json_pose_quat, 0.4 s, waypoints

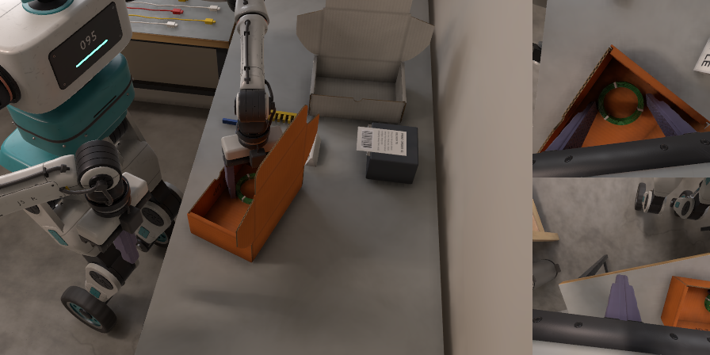R 440 -297 142, -1 0 -100, 0 100 0, 0. L 516 35 18, 0 0 -100, 71 70 0, 95. Base. Camera 914 -643 1040, -30 55 -78, 88 48 0
{"right": {"position": [0.440, -0.297, 0.142], "rotation": [0.004, -0.002, -1.000, 0.001], "gripper": 0.000}, "left": {"position": [0.516, 0.035, 0.018], "rotation": [0.000, -0.385, -0.923, 0.000], "gripper": 0.095}, "base": [0.000, 0.000, 0.000]}

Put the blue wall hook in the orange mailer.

{"left": {"position": [0.510, 0.042, 0.088], "rotation": [0.000, -0.364, -0.931, 0.000], "gripper": 0.066}}
